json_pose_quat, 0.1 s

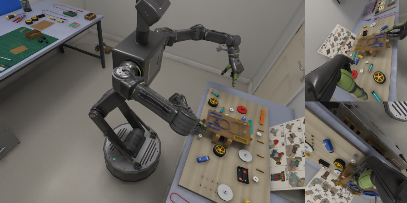R 464 -70 917, 100 -1 0, 0 -1 -100, 0, tips 15 38 124, 21 52 126, 5 52 125, -12 52 122, -27 49 109. L 504 248 1049, -1 0 -100, -71 71 1, 70, tips 15 12 123, 15 -101 125, 6 -44 74, -10 -41 66, -22 -39 59. Base. Camera 360 -762 1727, -20 66 -73, 91 40 10
{"right": {"position": [0.464, -0.070, 0.917], "rotation": [0.496, -0.501, 0.499, -0.504], "gripper": 0.000, "thumb": [0.015, 0.038, 0.124], "index": [0.021, 0.052, 0.126], "middle": [0.005, 0.052, 0.125], "ring": [-0.012, 0.052, 0.122], "little": [-0.027, 0.049, 0.109]}, "left": {"position": [0.504, 0.248, 1.049], "rotation": [0.003, 0.383, -0.924, -0.002], "gripper": 0.070, "thumb": [0.015, 0.012, 0.123], "index": [0.015, -0.101, 0.125], "middle": [0.006, -0.044, 0.074], "ring": [-0.010, -0.041, 0.066], "little": [-0.022, -0.039, 0.059]}, "base": [0.000, 0.000, 0.000]}

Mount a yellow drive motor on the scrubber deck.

{"right": {"position": [0.463, -0.071, 0.922], "rotation": [0.499, -0.499, 0.495, -0.507], "thumb": [0.023, 0.089, 0.087], "index": [0.017, 0.015, 0.104], "middle": [0.005, 0.040, 0.119], "ring": [-0.011, 0.045, 0.119], "little": [-0.027, 0.050, 0.109]}, "left": {"gripper": 0.069, "index": [0.015, -0.106, 0.123], "little": [-0.021, -0.040, 0.059]}}
